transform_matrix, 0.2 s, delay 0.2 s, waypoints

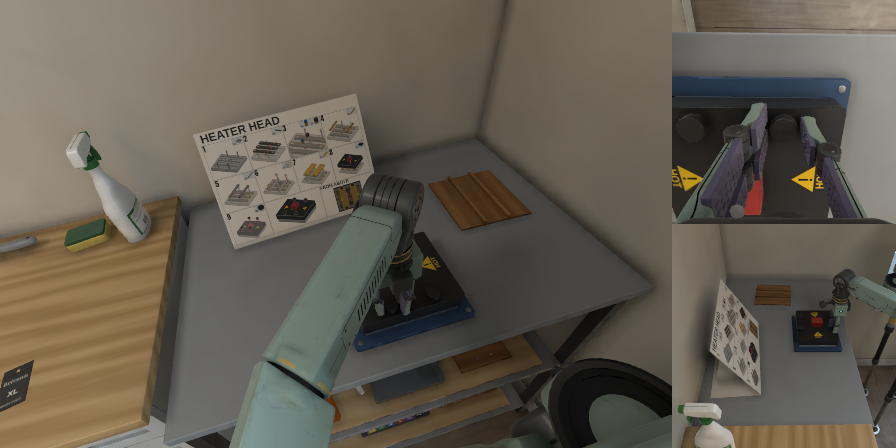R 514 113 932, 0 0 -100, -1 100 0, 31. Base. Camera 211 235 1459, 71 -10 -69, -25 -96 -11
matrix: -1.000 -0.006 0.001 0.514 -0.006 1.000 0.000 0.113 -0.001 0.000 -1.000 0.932; gripper: 0.031
base: 0.000 0.000 0.000

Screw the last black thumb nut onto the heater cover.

matrix: -0.565 -0.825 0.001 0.514 -0.825 0.565 0.002 0.113 -0.002 0.000 -1.000 0.931
